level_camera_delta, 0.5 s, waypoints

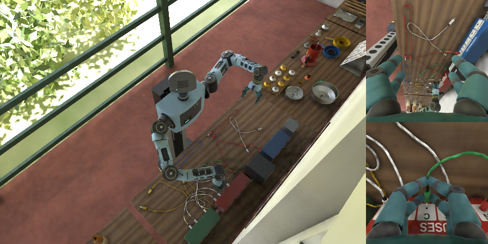R 169 1745 574, 7 99 -7, 68 0 74, 0, tips 19 -4 132, 19 7 131, -19 11 131, -19 -10 131. L 407 1457 1099, -15 96 -22, 83 0 -56, 88, tips 19 52 131, 19 -52 131, -19 -52 131, -19 52 131. Base. Camera 2594, -4 85 53, 100 5 0

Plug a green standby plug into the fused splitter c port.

R505505495500500500500t500519489i500473483m500473484r500525486 L500500500500500500499t500500501m500500500r500500500 B500500500
